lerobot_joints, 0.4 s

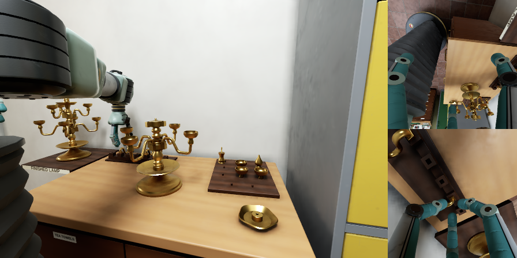R joints 84 16 -74 27 -139 112 67, 677 -257 986, -3 4 -100, 5 100 4, 22, tips 0 -19 147, 17 10 147, -16 9 146. L joints 89 30 -64 106 -116 125 40, 430 74 1153, -14 -28 -95, 99 4 -15, 142, tips 0 82 147, 71 -41 147, -71 -41 147. Torso joints 430. Base. Camera -235 -348 1198, 94 -28 -18, -29 -96 -2
{"right_j1.pos": 84.2, "right_j2.pos": 15.9, "right_j3.pos": -74.5, "right_j4.pos": 27.2, "right_j5.pos": -139.1, "right_j6.pos": 112.4, "right_j7.pos": 66.5, "right_grip.pos": 16, "right_thumb_x.pos": 0.0, "right_thumb_y.pos": -19.3, "right_thumb_z.pos": 146.9, "right_index_x.pos": 16.8, "right_index_y.pos": 9.8, "right_index_z.pos": 146.6, "right_middle_x.pos": -16.2, "right_middle_y.pos": 9.3, "right_middle_z.pos": 146.4, "left_j1.pos": 88.8, "left_j2.pos": 30.3, "left_j3.pos": -63.9, "left_j4.pos": 106.2, "left_j5.pos": -116.1, "left_j6.pos": 124.9, "left_j7.pos": 40.4, "left_grip.pos": 100, "left_thumb_x.pos": 0.0, "left_thumb_y.pos": 82.0, "left_thumb_z.pos": 146.6, "left_index_x.pos": 71.1, "left_index_y.pos": -41.0, "left_index_z.pos": 146.5, "left_middle_x.pos": -71.1, "left_middle_y.pos": -41.0, "left_middle_z.pos": 146.5, "t1.pos": 430.2, "forward.pos": 0.0, "left.pos": 0.0, "turn_left.pos": 0.0}

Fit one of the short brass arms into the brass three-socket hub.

{"right_j1.pos": 81.6, "right_j2.pos": 15.7, "right_j3.pos": -73.6, "right_j4.pos": 27.3, "right_j5.pos": -138.9, "right_j6.pos": 109.2, "right_j7.pos": 68.9, "right_grip.pos": 12, "right_thumb_x.pos": 0.0, "right_thumb_y.pos": -14.3, "right_thumb_z.pos": 146.9, "right_index_x.pos": 12.8, "right_index_y.pos": 7.8, "right_index_z.pos": 146.6, "right_middle_x.pos": -13.2, "right_middle_y.pos": 7.3, "right_middle_z.pos": 146.4, "left_j1.pos": 88.8, "left_j2.pos": 30.3, "left_j3.pos": -63.9, "left_j4.pos": 106.2, "left_j5.pos": -116.1, "left_j6.pos": 124.9, "left_j7.pos": 40.4, "left_grip.pos": 100, "left_thumb_x.pos": 0.0, "left_thumb_y.pos": 82.0, "left_thumb_z.pos": 146.6, "left_index_x.pos": 71.1, "left_index_y.pos": -41.0, "left_index_z.pos": 146.5, "left_middle_x.pos": -71.1, "left_middle_y.pos": -41.0, "left_middle_z.pos": 146.5, "t1.pos": 430.2, "forward.pos": -0.1, "left.pos": -0.1, "turn_left.pos": 0.0}
